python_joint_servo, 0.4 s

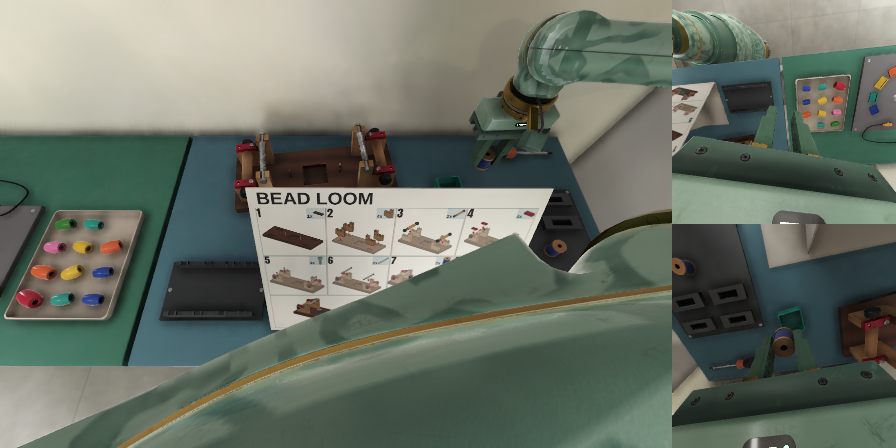R joints 66 89 -81 120 106 -89 -101, 323 -426 156, 0 0 -100, 34 94 0, 27. L joints 107 71 -92 125 144 -121 -125, 344 312 314, -7 0 -100, 66 75 -4, 22. Torso joints 426. Base. Head -23 63. Camera 97 -25 597, 42 -18 -89, -39 -92 0
right.servo_j([1.150, 1.545, -1.415, 2.100, 1.850, -1.547, -1.762])
right.gripper.move(0.027)
left.servo_j([1.863, 1.242, -1.614, 2.185, 2.515, -2.116, -2.185])
left.gripper.move(0.022)
torso.move(0.426)
base.move(0.000, 0.000, 0.000)
head.move(-0.399, 1.100)

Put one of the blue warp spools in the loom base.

right.servo_j([1.276, 1.139, -1.473, 1.986, 1.861, -1.709, -1.441])
right.gripper.move(0.000)
left.servo_j([1.865, 1.243, -1.613, 2.185, 2.518, -2.118, -2.184])
